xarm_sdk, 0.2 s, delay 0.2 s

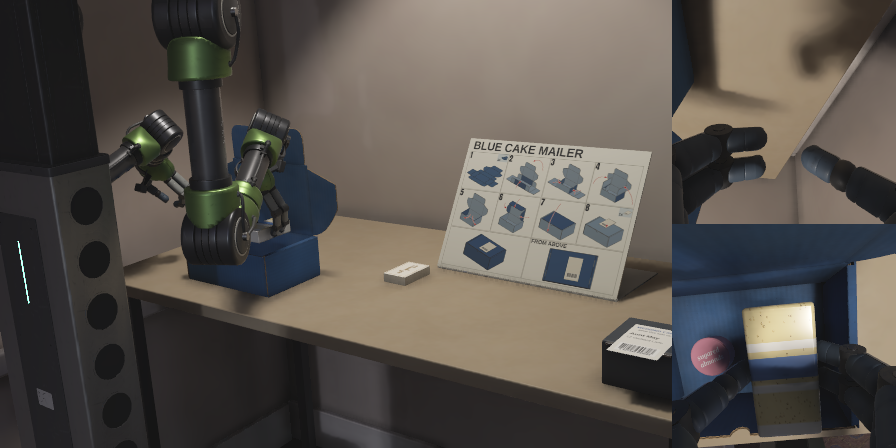R 390 -27 907, 17 0 -99, -2 -100 0, 45, tips 0 -31 145, 12 31 146, -12 31 146. L 395 280 927, 47 13 -87, -18 98 5, 24, tips 0 21 129, 12 -20 130, -12 -20 130. Base. Camera -965 -1370 1423, 74 62 -26, 63 -77 -7
right.set_servo_cartesian([390.2, -27.0, 907.1, 179.9, -9.8, -1.1])
right.set_gripper_position(305)
right.move_thumb(0.0, -31.3, 145.1)
right.move_index(11.5, 31.1, 146.2)
right.move_middle(-11.5, 31.1, 146.3)
left.set_servo_cartesian([395.2, 279.6, 927.2, 176.9, 29.0, -171.1])
left.set_gripper_position(159)
left.move_thumb(0.0, 20.8, 129.3)
left.move_index(11.5, -20.1, 130.3)
left.move_middle(-11.5, -19.8, 130.4)
base.move(0.0, 0.0, 0.0)

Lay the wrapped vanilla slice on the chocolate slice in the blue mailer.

right.set_servo_cartesian([391.9, -23.1, 903.2, 180.0, -9.9, -1.2])
right.set_gripper_position(208)
right.move_thumb(0.0, -24.5, 143.8)
right.move_index(11.5, 25.3, 145.3)
right.move_middle(-11.5, 24.0, 145.2)
left.set_servo_cartesian([395.2, 279.3, 927.3, 176.9, 29.0, -171.1])
left.set_gripper_position(158)
left.move_thumb(0.0, 20.2, 129.5)
left.move_index(11.5, -19.9, 130.2)
left.move_middle(-11.5, -19.7, 130.9)
